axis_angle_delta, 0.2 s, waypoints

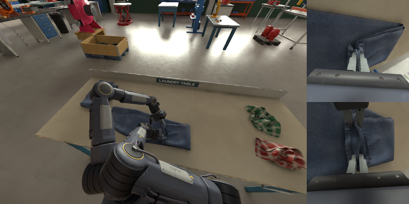R 355 21 867, 31 -50 -81, 0 -85 53, 7. L 445 21 868, -27 -48 -83, -1 -86 50, 7. Base. Head 11 49. Camera 49 17 1582, 65 13 -75, 20 -98 0

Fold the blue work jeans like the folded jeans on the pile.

right position: 0.0 0.3 -0.1; rotation: -0.99 0.00 -0.16 1.6; gripper: 0.5
left position: 0.0 0.3 -0.1; rotation: -0.96 0.30 0.00 1.2; gripper: 0.5
base: 0.0 0.0 0.0
